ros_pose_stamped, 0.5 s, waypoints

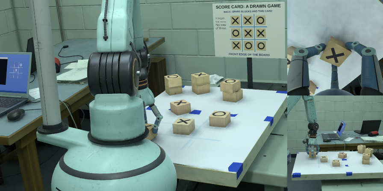R 278 155 37, -2 -6 -100, -18 98 -6, 61, tips 0 -36 146, 35 18 146, -36 18 146. Base. Camera -882 -836 657, 73 61 -31, 62 -78 -10
pose: {position: {x: 0.2778, y: 0.1551, z: 0.0369}, orientation: {x: 0.090, y: -0.995, z: 0.030, w: 0.015}}
gripper: {position: 0.0609}
thumb: {thumb_x: 0.0000, thumb_y: -0.0356, thumb_z: 0.1457}
index: {index_x: 0.0352, index_y: 0.0183, index_z: 0.1464}
middle: {middle_x: -0.0357, middle_y: 0.0182, middle_z: 0.1462}
base: {forward: 0.0000, left: 0.0000, turn_left: 0.000}

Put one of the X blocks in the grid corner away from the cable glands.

pose: {position: {x: 0.2773, y: 0.1548, z: 0.0290}, orientation: {x: 0.090, y: -0.995, z: 0.029, w: 0.014}}
gripper: {position: 0.0468}
thumb: {thumb_x: 0.0000, thumb_y: -0.0342, thumb_z: 0.1456}
index: {index_x: 0.0311, index_y: 0.0179, index_z: 0.1463}
middle: {middle_x: -0.0317, middle_y: 0.0176, middle_z: 0.1460}
base: {forward: -0.0002, left: -0.0001, turn_left: 0.000}
